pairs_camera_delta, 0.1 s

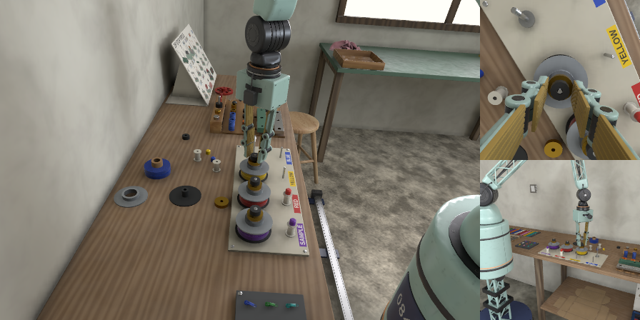R 47 -26 979, -6 84 54, 78 38 -49, 36. Base. Camera 610, 6 -84 -55

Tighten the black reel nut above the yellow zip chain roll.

position x=+0 y=+0 z=+0 rotation rx=+1.2 ry=-17.1 rz=-11.2 | base forward=+0 left=+0 turn_left=+0.0
